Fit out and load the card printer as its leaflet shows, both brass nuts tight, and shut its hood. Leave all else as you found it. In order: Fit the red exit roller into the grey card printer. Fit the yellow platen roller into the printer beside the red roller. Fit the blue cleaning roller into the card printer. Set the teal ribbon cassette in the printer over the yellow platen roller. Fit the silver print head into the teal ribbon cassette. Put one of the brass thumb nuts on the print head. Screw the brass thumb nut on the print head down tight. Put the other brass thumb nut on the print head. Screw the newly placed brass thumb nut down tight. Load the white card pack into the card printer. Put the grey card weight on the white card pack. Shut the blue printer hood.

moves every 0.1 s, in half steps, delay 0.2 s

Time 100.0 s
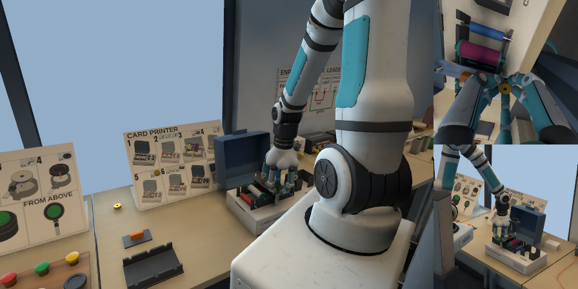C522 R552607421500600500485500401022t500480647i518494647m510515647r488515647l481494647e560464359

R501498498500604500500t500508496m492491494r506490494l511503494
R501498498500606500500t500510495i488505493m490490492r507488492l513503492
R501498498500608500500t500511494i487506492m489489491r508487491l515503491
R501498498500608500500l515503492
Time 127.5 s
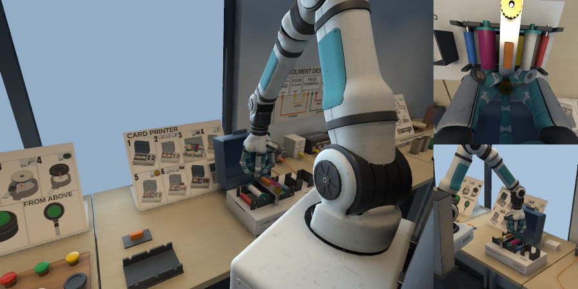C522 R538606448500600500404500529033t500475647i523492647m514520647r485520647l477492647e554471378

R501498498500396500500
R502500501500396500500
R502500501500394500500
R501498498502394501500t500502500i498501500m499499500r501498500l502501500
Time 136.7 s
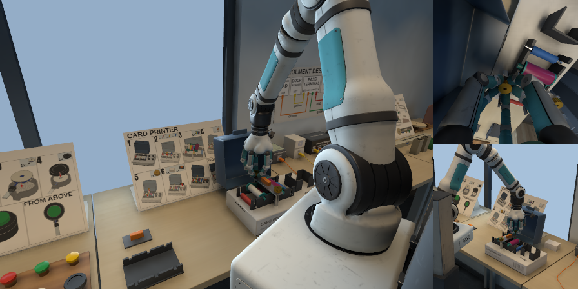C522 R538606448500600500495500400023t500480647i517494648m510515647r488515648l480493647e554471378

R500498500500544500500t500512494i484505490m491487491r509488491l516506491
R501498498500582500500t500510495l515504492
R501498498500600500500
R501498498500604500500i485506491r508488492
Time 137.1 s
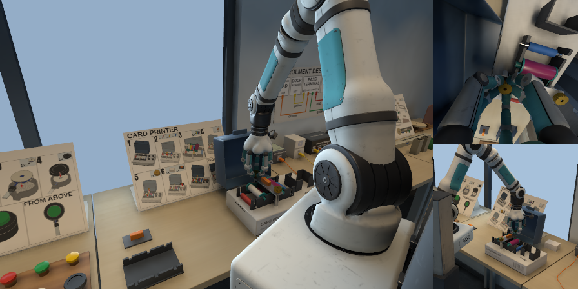C522 R538606448500600500474500404020t500481646i516494647m510514646r490515646l481495646e554471378

R503498499500606500500t500510495l516503492
R503498499500606500500
R503498499500606500500
R503498499500606500500
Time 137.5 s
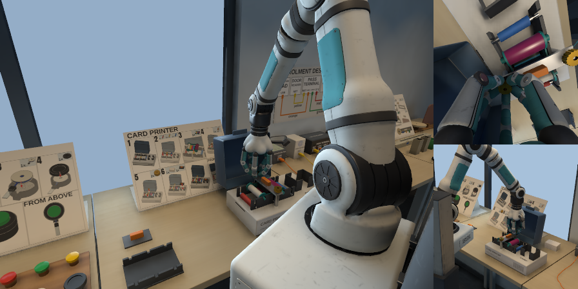C522 R538606448500600500414500449020t500482646i516494647m510514646r490515646l481495646e554471378

R503498499500606500500
R503498499500606500500l516502492
R503498499500606500500
R504498498500606500500
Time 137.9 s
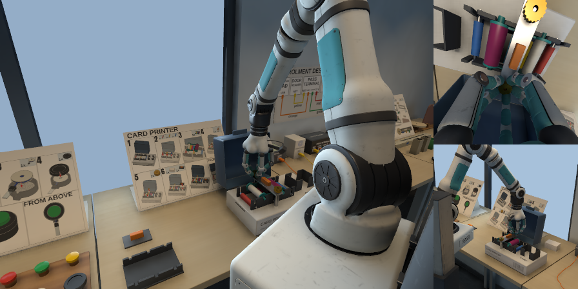C522 R538606448500600500403500525020t500482646i516494647m510514646r490515646l482495646e554471379

R504498498500604500500
R504498498500604500500
R504498498500606500500
R504498498500606500500t500508496i488505493m493489493r506490494l512502494
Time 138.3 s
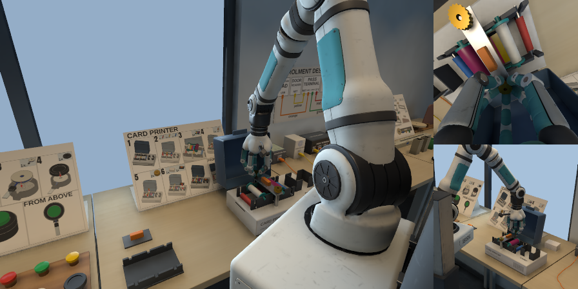C522 R538606448500600500448500586020t500482646i516494647m510514646r490515646l482494646e554471379

R504498498500606500500t500503499i495502498m497496498r502496498l505501498
R504498498500604500500t500499500i499500500m500501500r499500500l499500500
R504498498500552500500i500500499r499500500
R502498497500468500500i500500499m500501500r499500500l499499500
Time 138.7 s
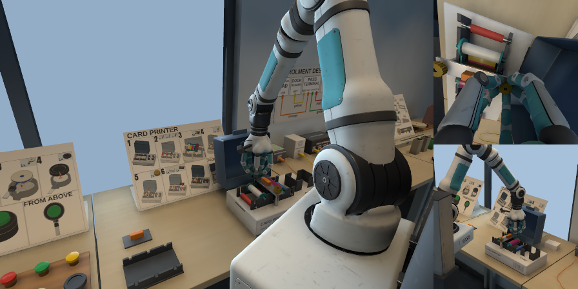C522 R538606448500600500524500597021t500481646i517494647m511515647r490516646l481494647e554471379

R502500497500412500500t500499499i500500499r499501499
R502500497500396500500t500497500i502499500m501501500r499502500l497499500
R503498499500394500500t500496500i503499500m502502499r498504500l497499500
R503498499500394500500t500498500m503502499
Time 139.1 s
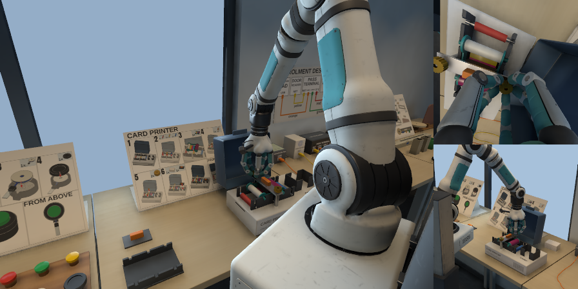C522 R538606448500600500498500600025t500480646i519494647m511517647r488517646l480494647e554471378

R501498498500394500500m502501499r499501500
R501498498500396500500i502499500m502502500
R501498498500396500500t500499500m501501500l499500500
R501498498500394500500r499500500
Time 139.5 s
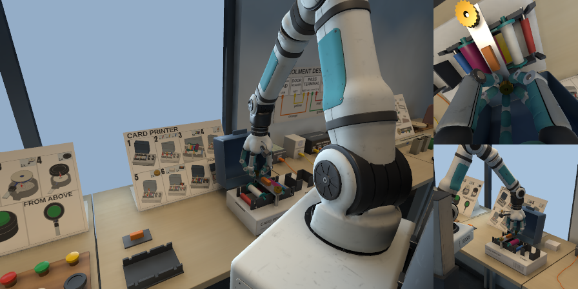C522 R538606448500600500428500569031t500477646i522493647m514519646r486520646l478493647e554471378

R501498498500394500500t500499501
R500498500500394500500
R500500500500396500500
R501500498500396500500
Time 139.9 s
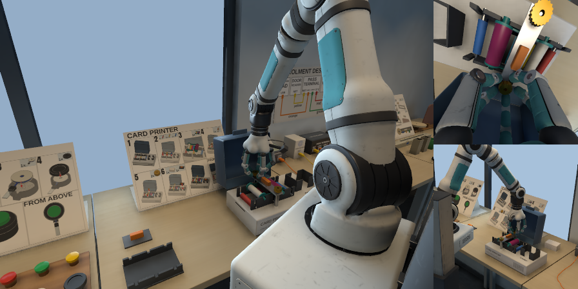C522 R538606448500600500400500499033t500476647i523492647m514520646r486519646l477493647e554471378

R501498498500394500500
R501498498500394500500
R503498499500394500500t500504500i496502500m498498500r502498500l504501500
R503498499502394501500t500506500i494502500m496495500r504495500l505501500
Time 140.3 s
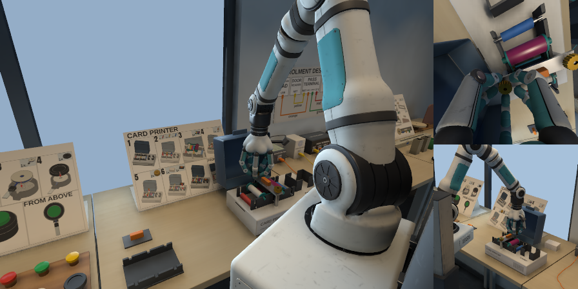C522 R538606448500600500430500429033t500476647i523492647m514520646r486520646l477493647e554471379

R501498498502420501500t500506500m494492500r503496500l505501500
R501498498500500500500t500506500i494502499m497496500r503496500l505502500
R501500498500570500500t500501500r500499500l501501500
R501500498500600500500t500505497i494502497m496496497r504495497l506502497
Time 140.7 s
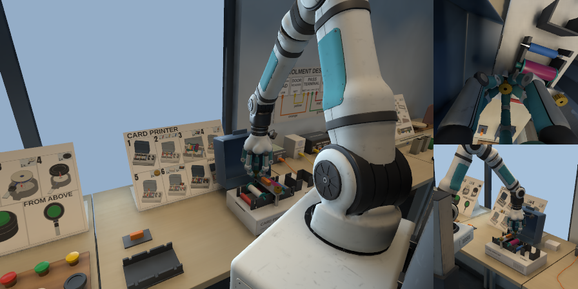C522 R538606448500600500484500401023t500480648i518494647m511515647r488516647l481493647e554471378

R501500498500606500500t500509494i489504493m492490493r507489493l512502493
R501500498500606500500t500512493i485506491m490487491r510486491l517504491
R501498498500606500500m490488491r509487491l516503491
R501498498500606500500
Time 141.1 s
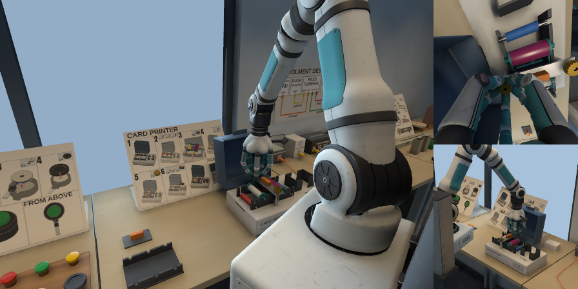C522 R538606448500600500423500437021t500482647i516494646m511514647r489515646l482495647e554471379

R501498498500606500500i487505492
R503498499500606500500
R503498499500606500500
R503498499500606500500
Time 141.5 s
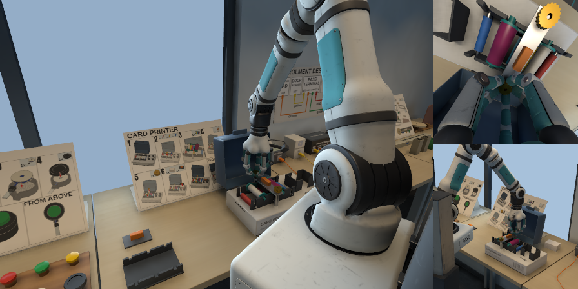C522 R538607448500600500400500509020t500482646i516494646m511514646r489515646l482495646e554471379

R503498499500606500500m489489492l515502492
R503498499500606500500
R503498499500604500500
R504498498500604500500
